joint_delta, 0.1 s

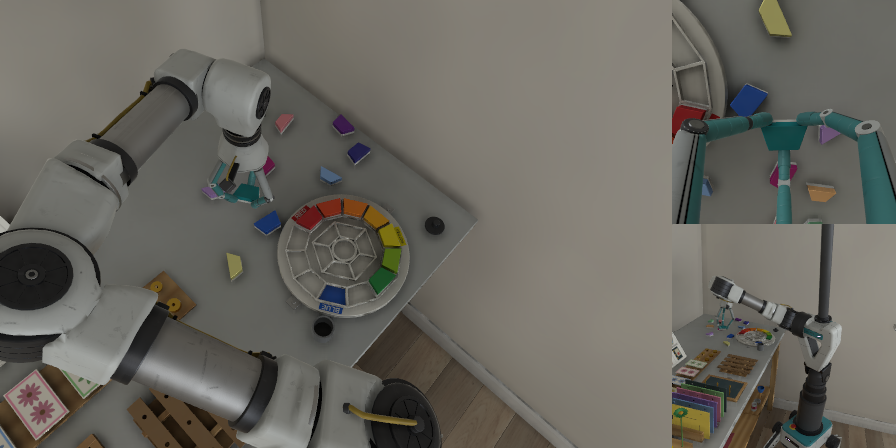R joints 131 27 85 100 -109 -78 -67, 164 -688 73, 7 -5 -100, 51 -86 8, 39, tips 0 -22 200, 19 12 200, -28 16 201. Torso joints 192. Base. Camera 178 -226 818, -20 -42 -88, -95 30 7

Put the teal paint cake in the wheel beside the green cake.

R532479471623481525319485t500502500i495500498m509495498 T501 B500500500
